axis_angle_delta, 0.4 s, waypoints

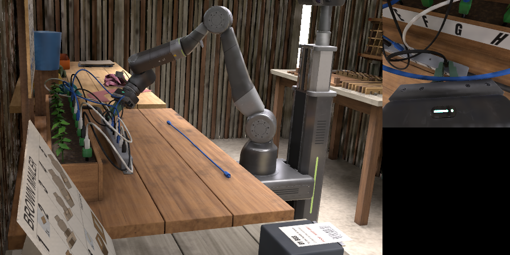R 615 -198 860, 67 31 -68, 42 -91 1, 12. Base. Camera 844 1543 1275, -30 -92 -25, -95 30 5

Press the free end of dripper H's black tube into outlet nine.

position: 0.1 0.1 -0.2; rotation: -0.18 0.98 0.03 0.7; gripper: 2.8
base: 0.0 0.0 0.0
